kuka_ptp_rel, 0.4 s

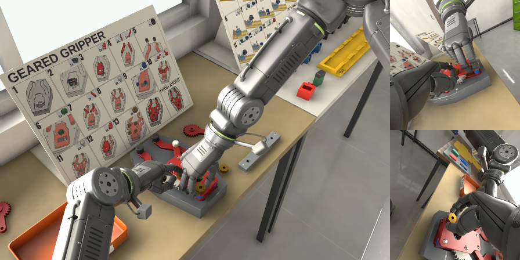R joints 126 26 -145 118 114 -9 -7, 438 -44 77, 0 0 -100, 33 94 0, 22, tips 13 22 104, 20 56 105, 6 58 105, -9 36 47, -18 35 43. L joints 69 34 -77 89 112 -53 -35, 495 2 65, -21 -26 -94, -20 95 -22, 0, tips 27 -65 79, 24 -92 102, 4 -33 53, -8 -32 49, -19 -32 46. Torso joints 606. Base. Camera 200 315 701, 40 -57 -72, -81 -59 1

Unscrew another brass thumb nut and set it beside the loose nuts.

R: PTP_REL {A1 -4.73, A2 5.70, A3 7.66, A4 4.53, A5 -48.21, A6 -12.34, A7 55.84}
R: GRIP(19.8)
R: SET_thumb({thumb_x 0.5, thumb_y 1.1, thumb_z -0.8})
L: PTP_REL {A1 -0.05, A2 0.01, A3 0.00, A4 -0.01, A5 0.00, A6 0.02, A7 -0.05}
